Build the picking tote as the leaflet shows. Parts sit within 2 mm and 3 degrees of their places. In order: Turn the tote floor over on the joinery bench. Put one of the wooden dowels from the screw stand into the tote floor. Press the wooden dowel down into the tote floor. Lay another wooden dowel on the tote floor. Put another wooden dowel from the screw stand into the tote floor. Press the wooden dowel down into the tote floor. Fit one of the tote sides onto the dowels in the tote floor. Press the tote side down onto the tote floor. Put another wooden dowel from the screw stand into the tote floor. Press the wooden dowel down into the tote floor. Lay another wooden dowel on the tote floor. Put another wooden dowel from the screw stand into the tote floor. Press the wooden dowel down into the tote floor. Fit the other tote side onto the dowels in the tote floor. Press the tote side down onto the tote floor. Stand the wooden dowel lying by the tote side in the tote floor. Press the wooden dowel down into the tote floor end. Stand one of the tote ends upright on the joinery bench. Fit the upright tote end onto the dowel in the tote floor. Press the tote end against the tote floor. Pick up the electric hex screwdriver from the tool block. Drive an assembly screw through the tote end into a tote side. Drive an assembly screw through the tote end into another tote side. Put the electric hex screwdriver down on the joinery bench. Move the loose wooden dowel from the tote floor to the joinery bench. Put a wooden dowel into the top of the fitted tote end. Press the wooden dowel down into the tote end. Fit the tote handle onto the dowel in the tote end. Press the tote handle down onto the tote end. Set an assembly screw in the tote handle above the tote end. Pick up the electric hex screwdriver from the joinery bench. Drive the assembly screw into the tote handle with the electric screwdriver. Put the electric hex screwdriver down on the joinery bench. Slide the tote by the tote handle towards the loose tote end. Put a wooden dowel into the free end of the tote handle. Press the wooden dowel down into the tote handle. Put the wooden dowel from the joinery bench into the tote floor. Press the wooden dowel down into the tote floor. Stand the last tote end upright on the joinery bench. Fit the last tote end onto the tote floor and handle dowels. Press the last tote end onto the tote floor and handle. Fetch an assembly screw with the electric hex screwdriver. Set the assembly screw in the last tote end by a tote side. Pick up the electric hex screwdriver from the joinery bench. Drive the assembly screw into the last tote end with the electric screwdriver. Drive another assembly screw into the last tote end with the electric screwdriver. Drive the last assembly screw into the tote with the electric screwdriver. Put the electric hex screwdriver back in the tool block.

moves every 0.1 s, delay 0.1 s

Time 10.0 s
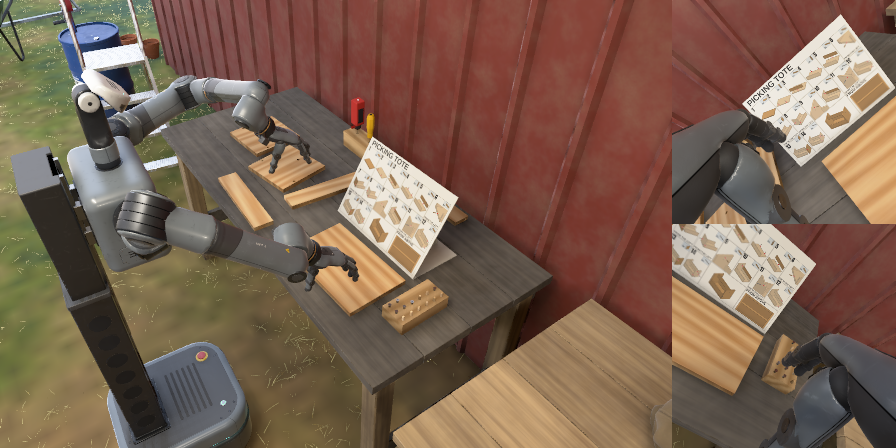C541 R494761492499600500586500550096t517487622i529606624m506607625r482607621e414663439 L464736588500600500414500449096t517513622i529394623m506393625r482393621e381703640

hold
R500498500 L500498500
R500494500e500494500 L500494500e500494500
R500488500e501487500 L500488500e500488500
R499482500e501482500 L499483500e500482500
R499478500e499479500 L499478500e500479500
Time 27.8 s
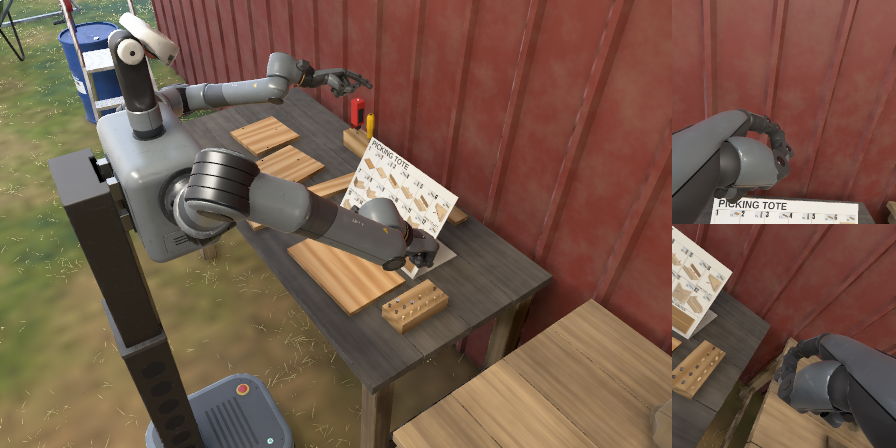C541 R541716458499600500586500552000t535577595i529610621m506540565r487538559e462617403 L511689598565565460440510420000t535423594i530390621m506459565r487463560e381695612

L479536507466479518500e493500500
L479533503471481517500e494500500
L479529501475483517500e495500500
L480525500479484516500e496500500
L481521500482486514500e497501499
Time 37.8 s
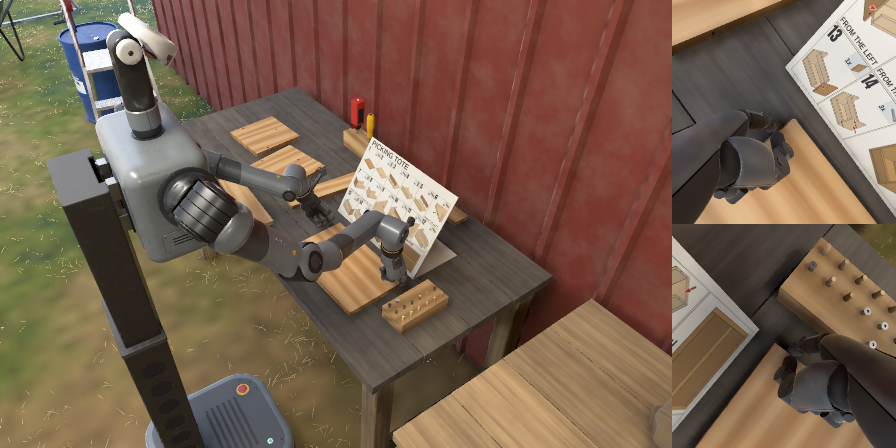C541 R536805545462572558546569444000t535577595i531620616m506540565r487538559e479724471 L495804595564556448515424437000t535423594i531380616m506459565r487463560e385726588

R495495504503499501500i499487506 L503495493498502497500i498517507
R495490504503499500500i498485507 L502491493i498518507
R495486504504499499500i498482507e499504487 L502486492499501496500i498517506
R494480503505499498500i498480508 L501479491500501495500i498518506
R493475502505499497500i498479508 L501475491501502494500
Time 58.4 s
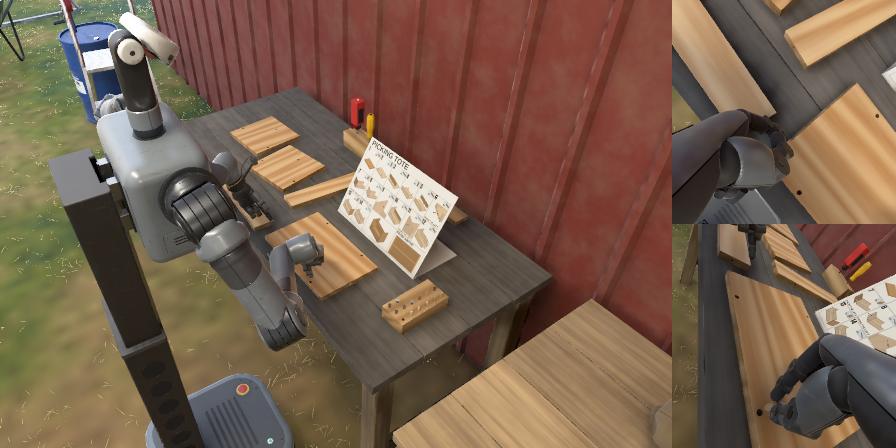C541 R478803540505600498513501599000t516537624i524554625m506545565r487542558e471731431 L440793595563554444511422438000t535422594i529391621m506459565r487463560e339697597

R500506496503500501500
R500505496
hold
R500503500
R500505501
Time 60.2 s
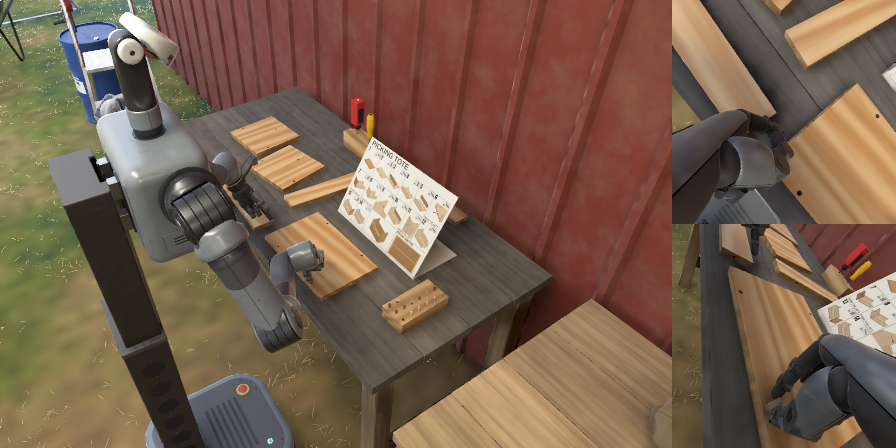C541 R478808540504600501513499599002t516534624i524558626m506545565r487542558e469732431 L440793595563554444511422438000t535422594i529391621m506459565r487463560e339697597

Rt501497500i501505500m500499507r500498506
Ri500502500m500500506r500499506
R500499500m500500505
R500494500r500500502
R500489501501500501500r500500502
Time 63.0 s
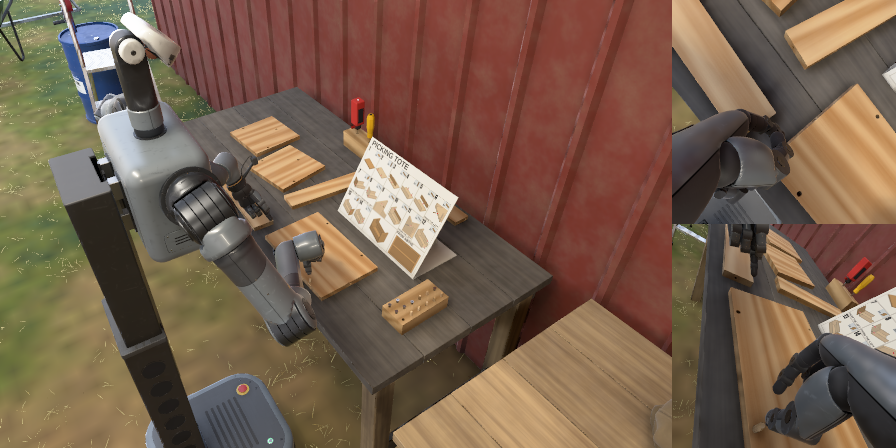C541 R477800544499600503506497600007t518530624i525563625m506544574r487541567e476728432 L440793595563554444511422438000t535422594i529391621m506459565r487463560e339697597

R500499500
hold
B499500501
B495500511
B488500528
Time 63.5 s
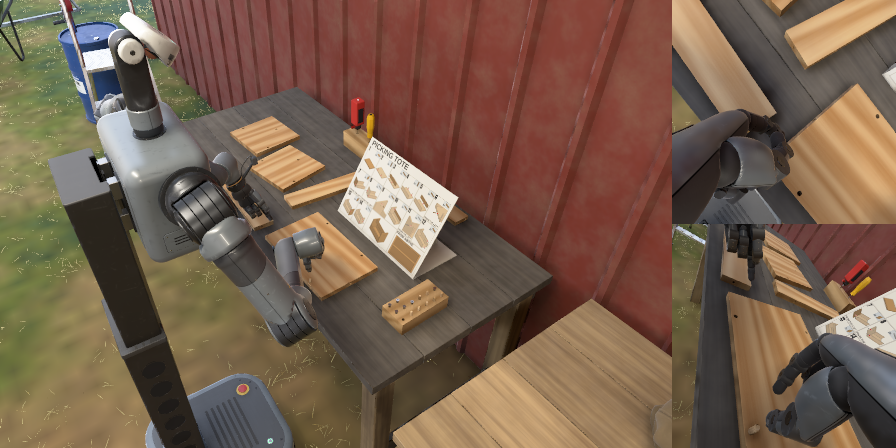C541 R477798544499600503505497600008t517529624i525563625m506544574r487541567e476728432 L439793595563554444511422438000t535422594i529391621m506459565r487463560e337697596

R498500500 L497500499 B480499547
B474499559
R496498500 B472498562
B474499556
B479499544
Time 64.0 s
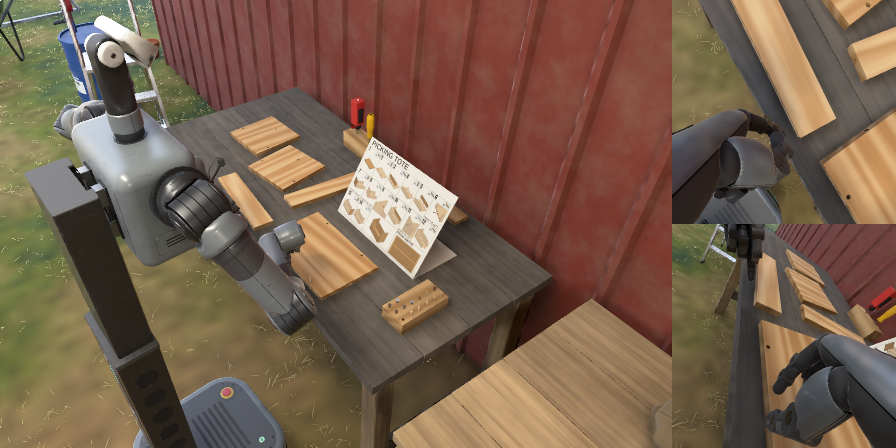C541 R457798551498600502489497599008t517529624i525563625m506544574r487541567e476728440 L411793595571554455521422441000t535422594i529391621m506459565r487463560e312697579

B487500527
hold
R503502501 L504501502
hold
hold
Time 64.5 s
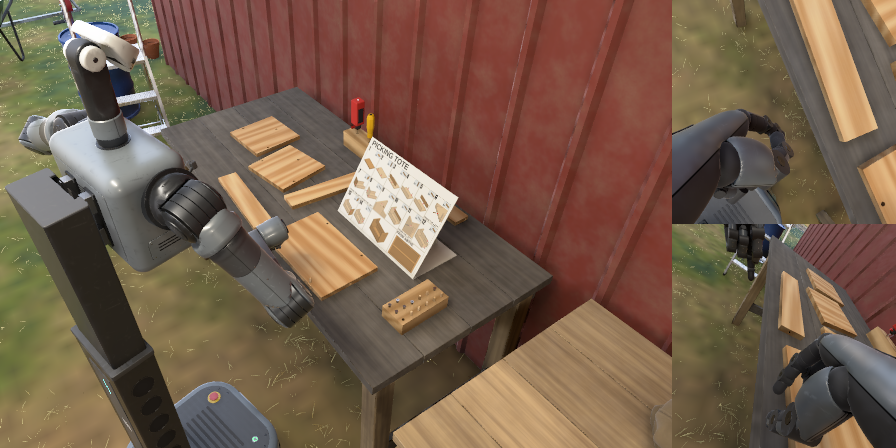C541 R446798553498600502479497598008t517529624i525563625m506544574r487541567e474728445 L396793593575554462527422443000t535422594i529391621m506459565r487463560e298697568

hold
hold
hold
hold
R521496490500504500500t500501500i500499500
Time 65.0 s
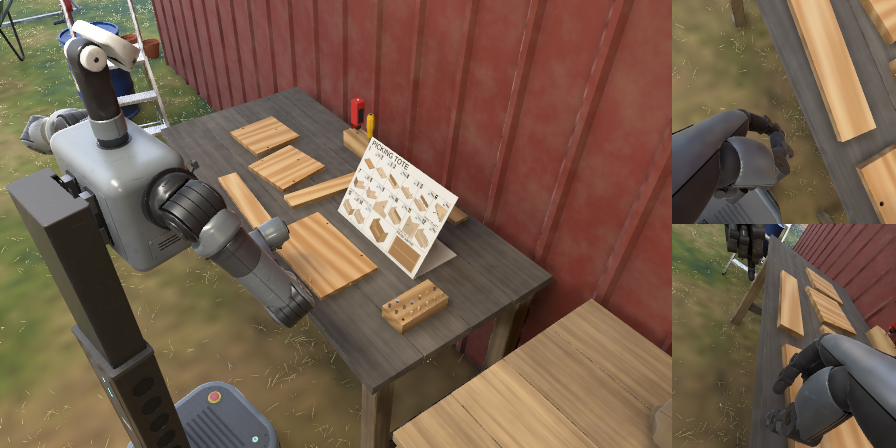C541 R446798553498600502480497598008t517529624i525563625m506544574r487541567e474728444 L397793592575554462526422443000t535422594i529391621m506459565r487463560e299697568

R541491479500508500500
R549490474500509500500
R549490474500509500500
R549490475500509500500
R548491476500508500500
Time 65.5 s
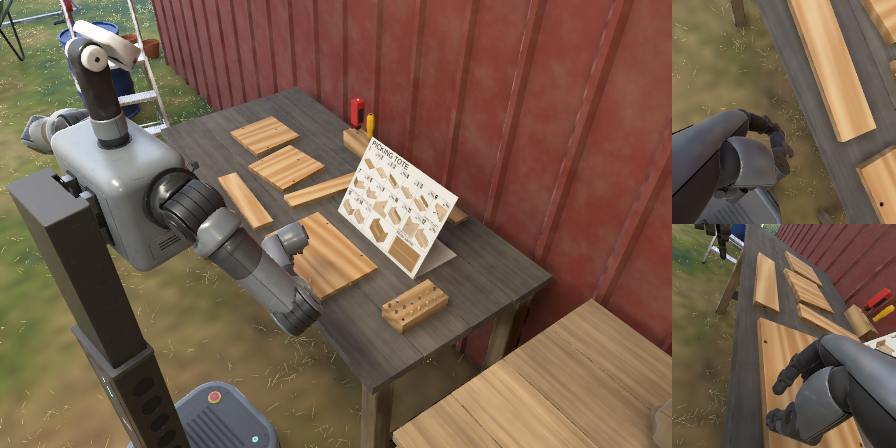C541 R466794543499600503492497600007t517530624i525563625m506544575r487541567e480721433 L397793592575554462526422443000t535422594i529391621m506459565r487463560e299697568

R548492477500508500500
R548493476500509500500
R548495475500509500500
R549496475500509500500
R549498475500509499500
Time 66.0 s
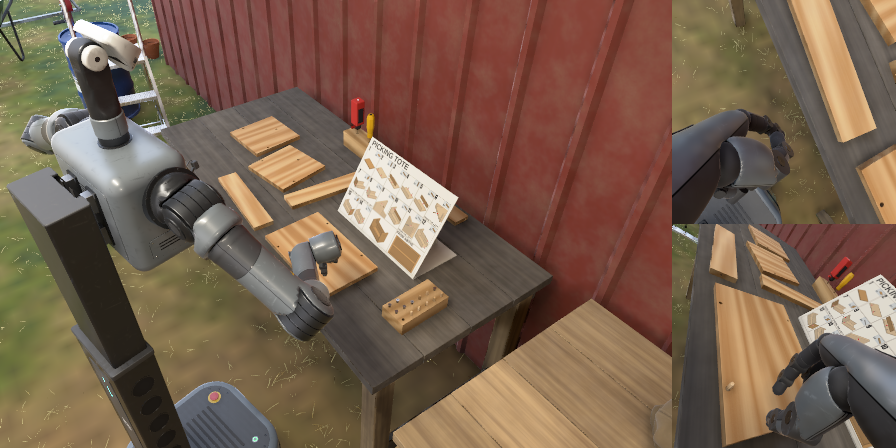C541 R492790530499600503509497600007t517530624i525563625m506544575r487541567e486709422 L397793593575554462526422443000t535422594i529391621m506459565r487463560e299697568

R549501475500509499500
R548503475500509500500
R548504476500509500500
R549506476500509500500
R548507476500509500500
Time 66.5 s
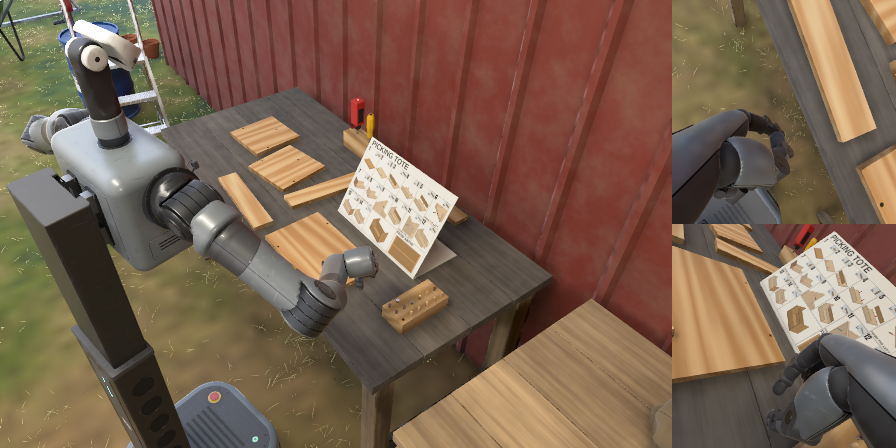C541 R519791516499600504526497597007t517530624i525563625m506544575r487541567e489700417 L397793593575554462526422443000t535422594i529391621m506459565r487463560e299697568

R548507475500509499500
R549507475500509499500e511488510
R548508475500509500500
R545507478500508500500
R529504486500505499500
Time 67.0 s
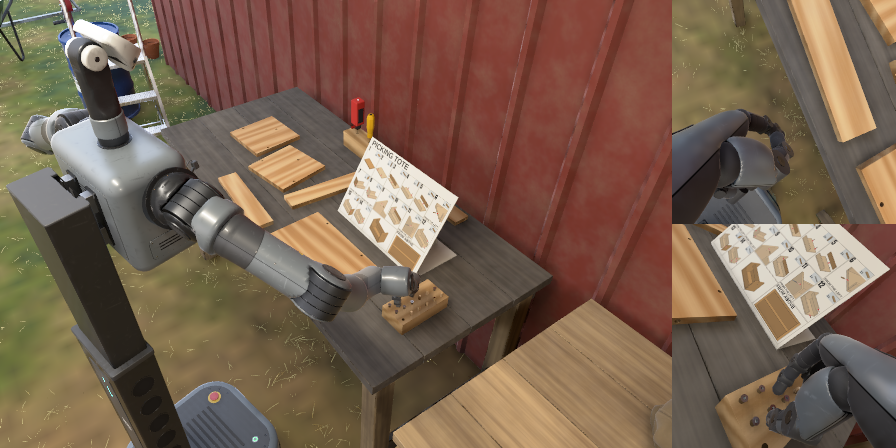C541 R546795503500600504542496591007t517530624i525563625m506544575r487541567e495694422 L397793593575554462526422443000t535422594i529391621m506459565r487463560e299697568

hold
hold
hold
hold
R498507500
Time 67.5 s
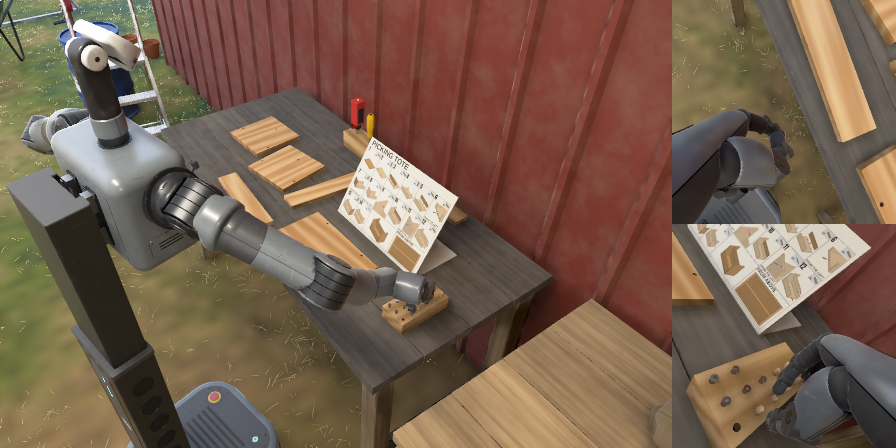C541 R553796500501600504546496589007t517530624i525562625m506544575r487541567e497692425 L397793593575554462526422443000t535422594i529391621m506459565r487463560e299697568

R496512501
R496513500
R498511500
R499510500
R500509501
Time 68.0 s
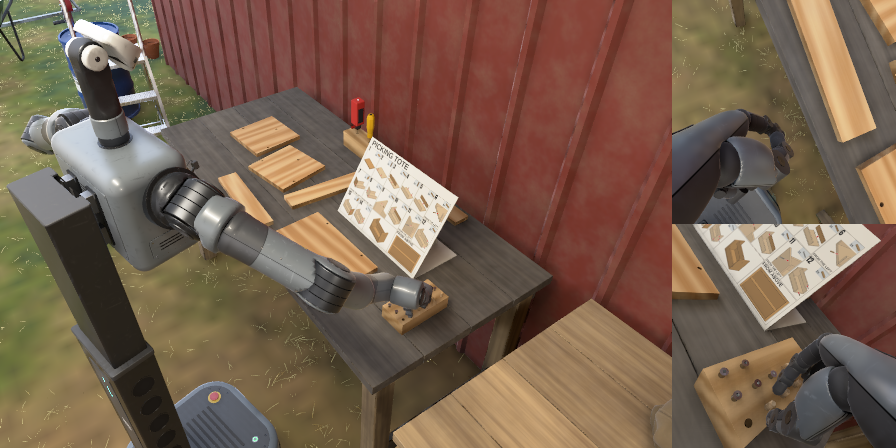C541 R552801500501600504546496589007t517530624i525562625m506544575r487541567e496695427 L397793593575554462526422443000t535422594i529391621m506459565r487463560e299697568

R501506500
hold
hold
Rt500503500i500498500
Rt500505500i500496500
Rt500505500i500495500
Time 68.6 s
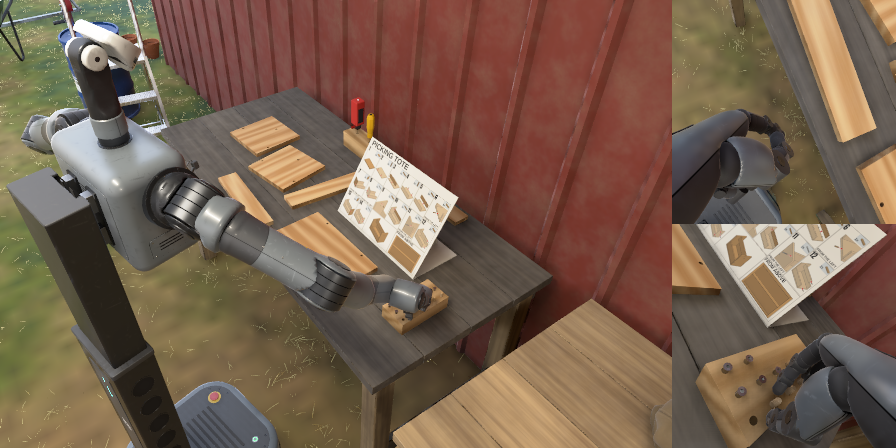C541 R552804500501600504546496589005t517532624i525562625m506544575r487541567e496696428 L397793593575554462526422443000t535422594i529391621m506459565r487463560e299697568

Rt499505500i499495500
Rt499505500i499495500
Rt500505500i500495500
Rt501503499i500497499
Rt501506497i499494497m500500498r500500497
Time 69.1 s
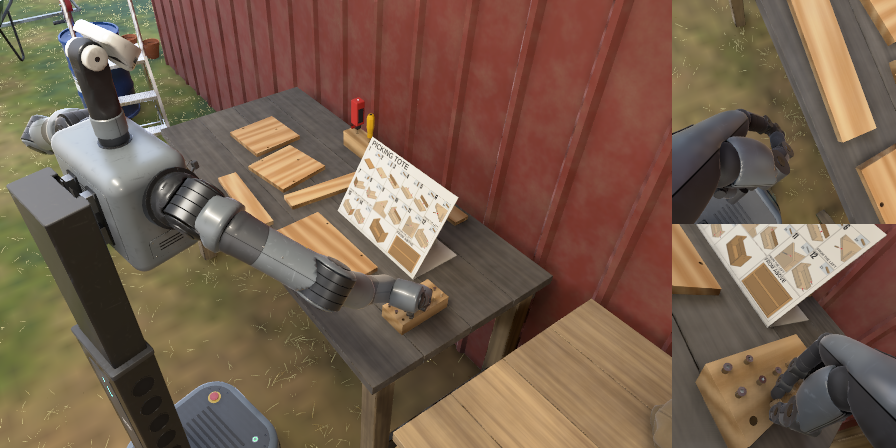C541 R552804500501600504546496589000t516537624i524556626m506544575r487541567e496696428 L397793593575554462526422443000t535422594i529391621m506459565r487463560e299697568

Rm500500497
Rt501508498i499492498m500500497r500500497
Rt502508498m500500497r500500497
Rm500500497r500500497
R500500499i499492497m500500497r500500497
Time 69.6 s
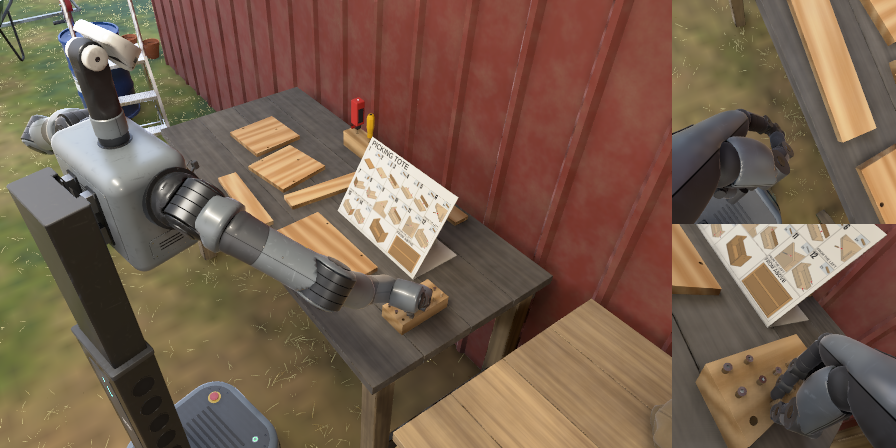C541 R552804500501600504546496589000t516538623i524556625m506544571r487541563e496697428 L397793593575554462526422443000t535422594i529391621m506459565r487463560e299697568

hold
Rm500500497r500501497
hold
R500499499
R500495499
